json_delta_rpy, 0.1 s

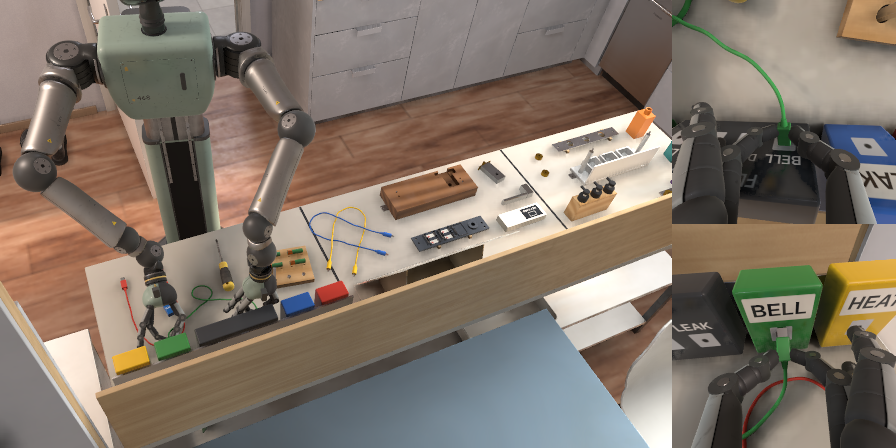R 713 -55 52, 88 13 -47, 16 -99 3, 8, tips 0 -14 143, 23 77 146, 0 12 146, -23 77 145. L 677 194 62, 14 -8 -99, -10 99 -9, 9, tips 0 14 143, 23 -86 142, 0 -13 145, -23 -78 145. Base. Camera 1575 117 1558, -61 19 -77, 20 98 7

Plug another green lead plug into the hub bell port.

{"right": {"position": {"x": 1.7, "y": 0.4, "z": 0.1}, "grip": 0.00}, "left": {"position": {"x": -0.2, "y": -0.3, "z": 0.1}, "grip": 0.00}}
